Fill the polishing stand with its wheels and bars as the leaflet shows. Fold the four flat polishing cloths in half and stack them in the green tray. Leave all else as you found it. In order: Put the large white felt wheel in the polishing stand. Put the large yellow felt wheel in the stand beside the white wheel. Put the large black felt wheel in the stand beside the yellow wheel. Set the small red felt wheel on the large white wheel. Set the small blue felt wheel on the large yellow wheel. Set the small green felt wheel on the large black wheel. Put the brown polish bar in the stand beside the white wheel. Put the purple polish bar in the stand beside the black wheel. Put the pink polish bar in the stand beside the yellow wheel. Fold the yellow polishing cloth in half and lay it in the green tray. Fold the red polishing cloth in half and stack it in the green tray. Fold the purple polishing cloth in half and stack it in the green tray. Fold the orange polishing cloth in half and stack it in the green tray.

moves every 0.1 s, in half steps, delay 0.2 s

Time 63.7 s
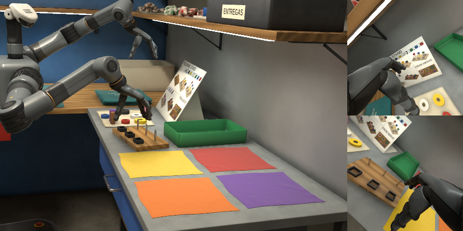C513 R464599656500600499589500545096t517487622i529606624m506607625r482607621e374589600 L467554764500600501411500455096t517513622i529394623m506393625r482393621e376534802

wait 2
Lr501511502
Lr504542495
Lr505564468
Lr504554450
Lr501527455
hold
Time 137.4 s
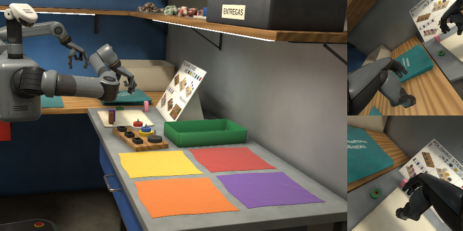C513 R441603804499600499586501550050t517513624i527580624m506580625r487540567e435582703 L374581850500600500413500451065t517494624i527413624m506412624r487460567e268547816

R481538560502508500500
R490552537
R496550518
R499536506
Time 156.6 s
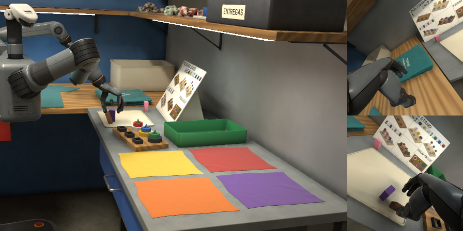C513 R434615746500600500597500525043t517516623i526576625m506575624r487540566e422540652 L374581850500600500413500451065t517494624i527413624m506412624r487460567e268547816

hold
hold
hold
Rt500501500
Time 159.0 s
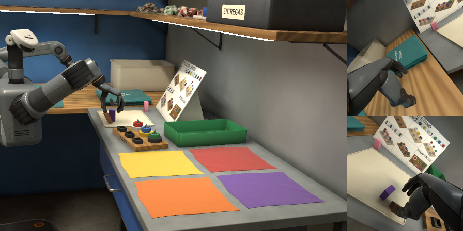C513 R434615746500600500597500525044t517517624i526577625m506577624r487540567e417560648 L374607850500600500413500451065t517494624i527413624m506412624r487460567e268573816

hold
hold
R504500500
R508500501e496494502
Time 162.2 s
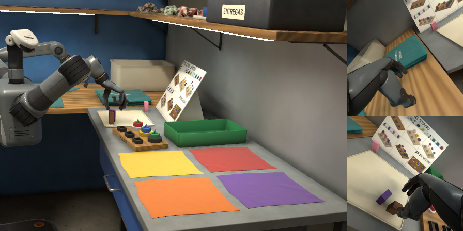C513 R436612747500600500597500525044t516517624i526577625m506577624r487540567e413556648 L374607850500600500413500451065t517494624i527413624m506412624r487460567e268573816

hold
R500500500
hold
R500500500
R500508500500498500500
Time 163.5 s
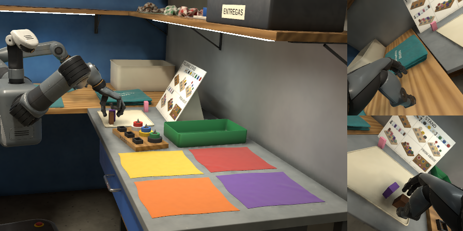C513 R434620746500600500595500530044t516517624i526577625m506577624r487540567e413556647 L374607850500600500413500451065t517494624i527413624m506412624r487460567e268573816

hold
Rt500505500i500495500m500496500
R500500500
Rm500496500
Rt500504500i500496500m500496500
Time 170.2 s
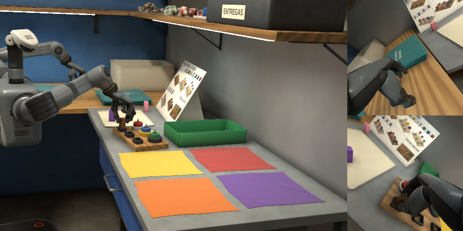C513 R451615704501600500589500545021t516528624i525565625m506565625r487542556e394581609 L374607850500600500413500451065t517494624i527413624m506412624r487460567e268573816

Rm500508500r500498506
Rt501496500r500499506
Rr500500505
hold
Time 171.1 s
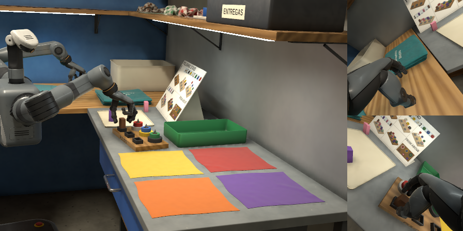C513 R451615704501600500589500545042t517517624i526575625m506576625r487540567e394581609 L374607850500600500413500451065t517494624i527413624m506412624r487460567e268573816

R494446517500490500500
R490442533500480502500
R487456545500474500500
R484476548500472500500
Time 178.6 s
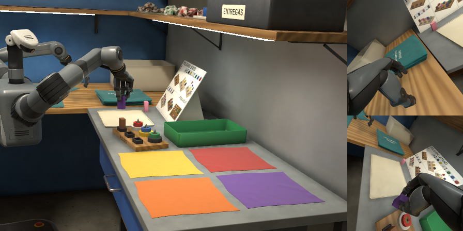C513 R448595722500600501541499591015t517530624i525560625m506562624r486542557e401569618 L374607850500600500413500451065t517494624i527413624m506412624r487460567e268573816

R532500419498528500500
R532500419498528500500e475530475
R532500421498528500500
R530500419498528500500
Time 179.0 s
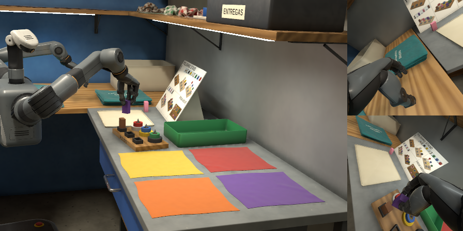C513 R456596702500600501561499579015t517530624i525560625m506562624r486542557e396579610 L374607850500600500413500451065t517494624i527413624m506412624r487460567e268573816

R530498419500528500500
R532500419500528500500
R532502421500528500500
R529510423498526500500
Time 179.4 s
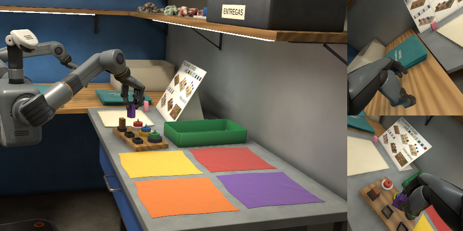C513 R463596684500600501576499565015t517530624i525560625m506562624r486542557e391586606 L374607850500600500413500451065t517494624i527413624m506412624r487460567e268573816

R527524429498524500500
R520542454500516500500e477516489
R511556479500508500500
R503550494
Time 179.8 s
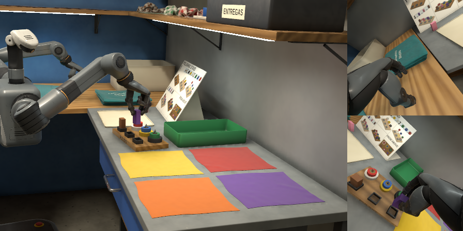C513 R470598668500600501588499548015t517530624i525560625m506562624r486542557e387591603 L374607850500600500413500451065t517494624i527413624m506412624r487460567e268573816

R500534500
R500516500
R498506500t503516495i499489496m500494498
hold
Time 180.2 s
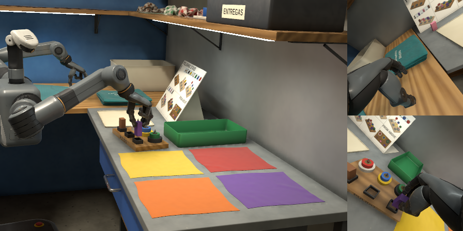C513 R471608665500600501589499545015t517530624i525560625m506562624r486542557e383594601 L374607850500600500413500451065t517494624i527413624m506412624r487460567e268573816

hold
hold
R500502502498502500500
R500506502
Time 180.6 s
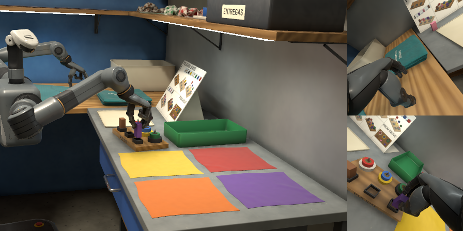C513 R471609665500600501589499545015t517529624i525560625m506561624r486542557e383594601 L374607850500600500413500451065t517494624i527413624m506412624r487460567e268573816

R500508502500504502500
R500508500
R500510500
R500512500
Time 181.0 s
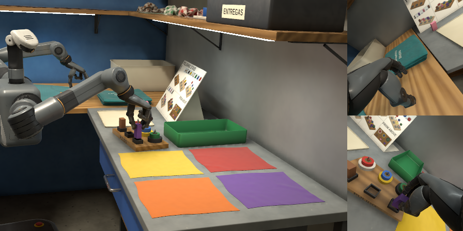C513 R471610665500600500590500544015t517529624i525560625m506561624r486542557e383594601 L374607850500600500413500451065t517494624i527413624m506412624r487460567e268573816

R500512500
R500498502
hold
hold
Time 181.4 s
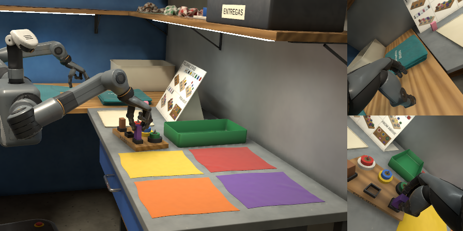C513 R471611665500600500590500543015t517529623i525560625m506561624r486542557e382594601 L374607850500600500413500451065t517494624i527413624m506412624r487460567e268573816

hold
hold
hold
hold
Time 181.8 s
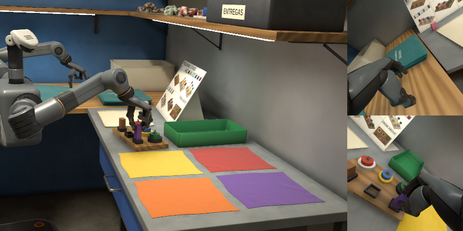C513 R471611665500600500590500543015t517529623i525560625m506561624r486542557e383594601 L374607850500600500413500451065t517494624i527413624m506412624r487460567e268573816

R500500498
R500502498
R500506498
R500508500
R500500500
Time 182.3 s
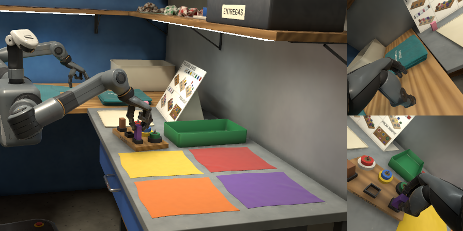C513 R471611665500600500590500543015t517529623i525560625m506561624r486542557e383594601 L374607850500600500413500451065t517494624i527413624m506412624r487460567e268573816

hold
hold
hold
hold
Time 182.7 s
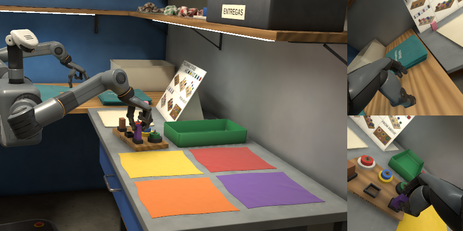C513 R471611665500600500590500543015t517529623i525560625m506561624r486542557e383595601 L374607850500600500413500451065t517494624i527413624m506412624r487460567e268573816

hold
R500500500
R500500500498502500500
R498498500498504500500
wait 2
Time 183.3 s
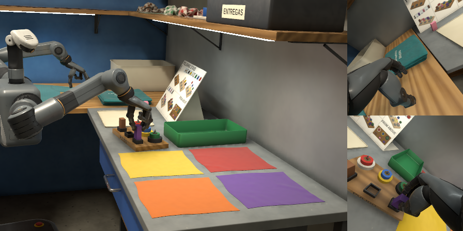C513 R471611665500600499591500542015t517529623i525560625m506561624r486542557e383594601 L374607850500600500413500451065t517494624i527413624m506412624r487460567e268573816

R500504500
R500506500
R500508500
R500500500
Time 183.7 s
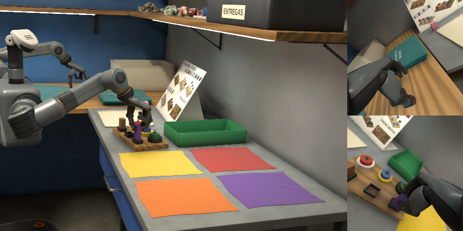C513 R471611665500600499591500542015t517529623i525560625m506561624r486542557e383594601 L374607850500600500413500451065t517494624i527413624m506412624r487460567e268573816

hold
hold
hold
hold
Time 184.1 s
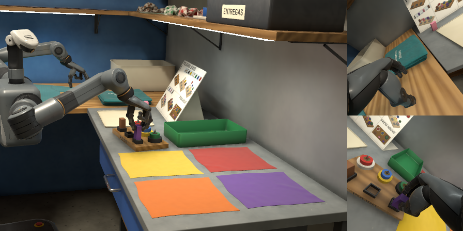C513 R471611665500600499591501542015t517529623i525560625m506561624r486542557e383594601 L374607850500600500413500451065t517494624i527413624m506412624r487460567e268573816

hold
hold
hold
R502500500
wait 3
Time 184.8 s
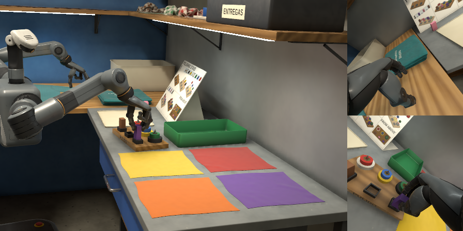C513 R471611665500600499591501542015t517529623i525560625m506561624r486542557e383594601 L374607850500600500413500451065t517494624i527413624m506412624r487460567e268573816

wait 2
R500502500
R500504500
hold
R500504500
hold
R500502500
R500500500
hold
R500498498
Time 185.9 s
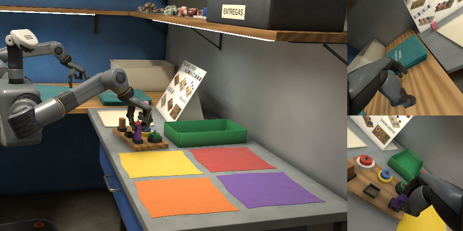C513 R471611665500600499591500542015t517529623i525560625m506561624r486542557e383594601 L374607850500600500413500451065t517494624i527413624m506412624r487460567e268573816

R498498498
R498500500
R498502502
hold
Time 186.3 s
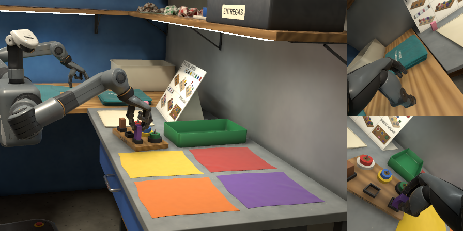C513 R471611665500600499591501542015t517529623i525560625m506561624r486542557e383594601 L374607850500600500413500451065t517494624i527413624m506412624r487460567e268573816

R500504500
hold
hold
R500502500
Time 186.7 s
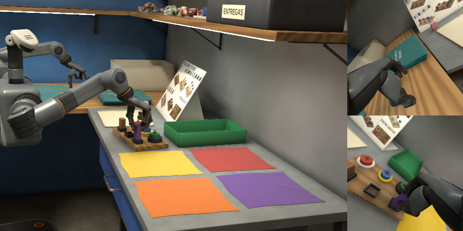C513 R470611665500600499591500542015t517529623i525560625m506561624r486542557e383595601 L374607850500600500413500451065t517494624i527413624m506412624r487460567e268573816

R502500502
hold
R500498502
R502496502
R504498502
R502502500
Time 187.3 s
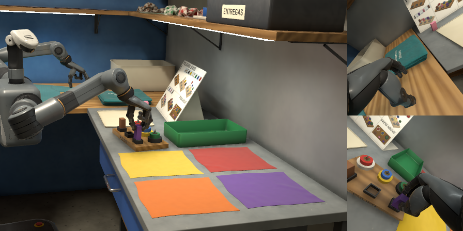C513 R471611665500600499591501542015t517529623i525560625m506561624r486542557e383594601 L374607850500600500413500451065t517494624i527413624m506412624r487460567e268573816

R500504498
R500504500
R500504500
R498504498
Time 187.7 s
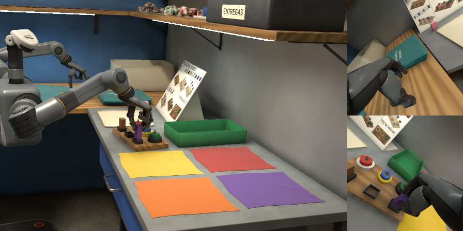C513 R471611666500600499591500542015t517529623i525560625m506561624r486542557e383594601 L374607850500600500413500451065t517494624i527413624m506412624r487460567e268573816

R500502496
R504500497
R502500498
R498496498
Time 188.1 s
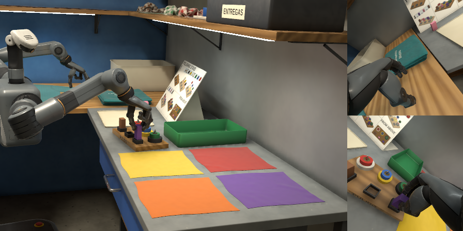C513 R471611665500600499591500542015t517529623i525560625m506561624r486542557e383594601 L374607850500600500413500451065t517494624i527413624m506412624r487460567e268573816

hold
R500500498
R500504500
R500504500
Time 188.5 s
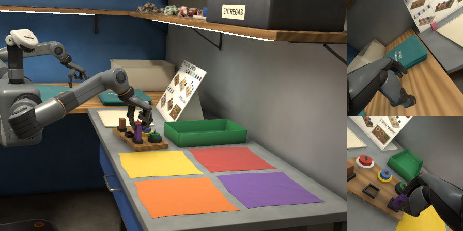C513 R471611665500600499591500542015t517529623i525560625m506561624r486542557e383594601 L374607850500600500413500451065t517494624i527413624m506412624r487460567e268573816

R500504500
hold
hold
R500502498
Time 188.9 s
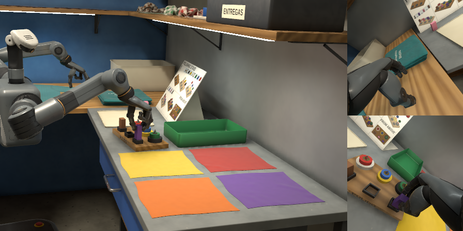C513 R471611665500600499591500542015t517529623i525560625m506561624r486542557e383595601 L374607850500600500413500451065t517494624i527413624m506412624r487460567e268573816

R498500498
hold
R498498500
R496498500
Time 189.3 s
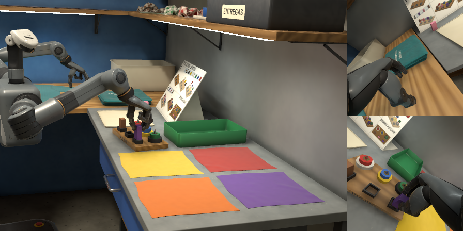C513 R471611665500600499591500542015t517529623i525560625m506561624r486542557e383595601 L374607850500600500413500451065t517494624i527413624m506412624r487460567e268573816

R498500502
hold
R500502500
R500504500
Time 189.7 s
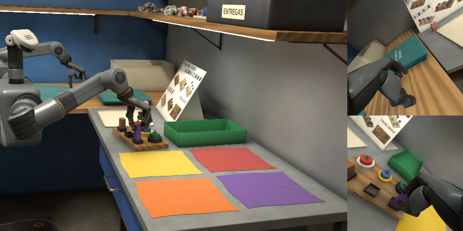C513 R470611665500600499591500542015t517529623i525560625m506561624r486542557e383595601 L374607850500600500413500451065t517494624i527413624m506412624r487460567e268573816

R500506500
hold
R498502500
R498500502
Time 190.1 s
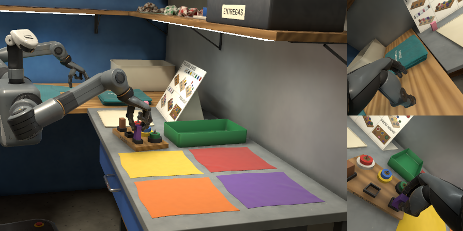C513 R470611665500600499591500542015t517529623i525560625m506561624r486542557e383595601 L374607850500600500413500451065t517494624i527413624m506412624r487460567e268573816

Rt501516496
R500500502
R500498504
hold
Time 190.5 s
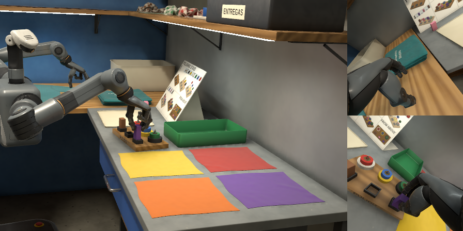C513 R470611665500600499591500542015t517529623i525560625m506561624r486542557e383595601 L374607850500600500413500451065t517494624i527413624m506412624r487460567e268573816

R502498502
R504496502
hold
R500500500
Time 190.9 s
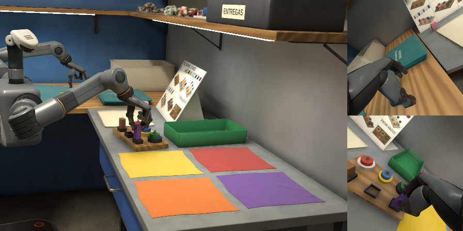C513 R470611665500600499591501542015t516529624i525560625m506561624r486542557e383595601 L374607850500600500413500451065t517494624i527413624m506412624r487460567e268573816

R500504500
R500504500
R500504500
hold
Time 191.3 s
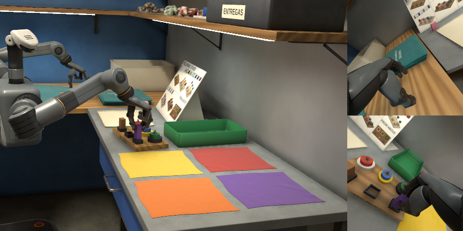C513 R471611666500600499591500542015t516529624i525560625m506561624r486542557e383594601 L374607850500600500413500451065t517494624i527413624m506412624r487460567e268573816

R498504500
R500502498t503516496i499490497
R502500500
hold
